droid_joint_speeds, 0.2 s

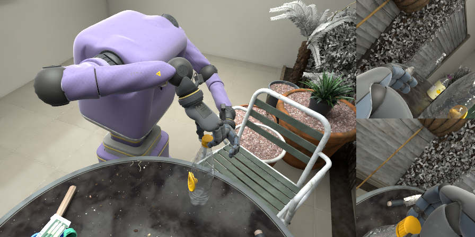R joints -19 116 43 114 82 -72 64, 530 -377 1036, -1 0 -100, 95 -32 -1, 21, tips 17 20 105, 26 57 106, 7 57 106. L joints 62 1 -73 65 142 -16 -7, 539 -199 849, -37 -93 -8, -93 37 0, 83, tips 16 11 104, 26 -92 106, 7 -92 106. Torso joints 232. Camera 651 -874 1515, -30 72 -63, 92 40 2

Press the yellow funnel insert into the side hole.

[0.02, -0.17, -0.13, -0.39, -0.04, 0.05, -0.40, 0.92, 0.000, 0.000, 0.000, 0.000, 0.000, 0.000, 0.000, 0.000, 0.000, 0.16, 0.35, -0.03, 0.30, 0.00, -0.04, 0.25, 0.00, 0.000, 0.000, 0.000, 0.000, 0.000, 0.000, 0.000, 0.000, 0.000, 0.000]
